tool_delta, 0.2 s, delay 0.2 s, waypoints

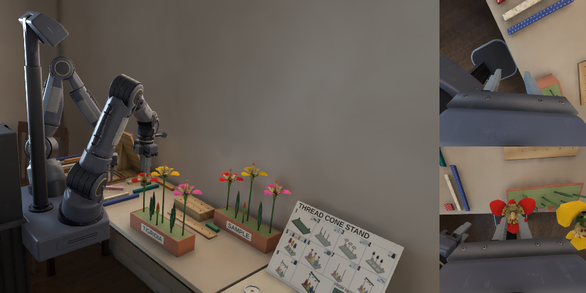R -271 649 1644, -2 100 2, 73 3 -69, 24. L -464 743 1720, -1 100 0, 97 1 24, 50. Base. Camera 925, 2 30 95, 100 -8 0

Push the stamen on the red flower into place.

R499500515 L500500501 B500501500
